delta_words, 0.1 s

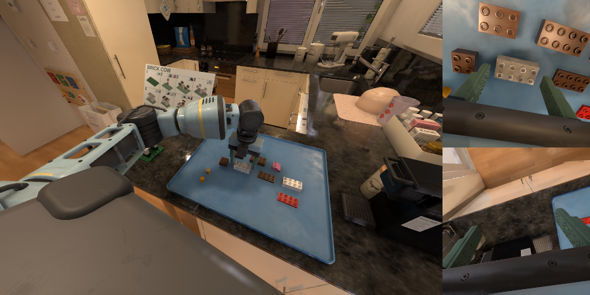R 353 219 -40, 0 100 0, -87 0 50, 110. L 85 433 379, 0 100 0, 92 0 -40, 75. Base. Head 30 43. Camera 1387, 0 68 73, 100 0 0

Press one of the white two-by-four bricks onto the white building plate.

R right 0 L down 14 tipaway 1 B500500500
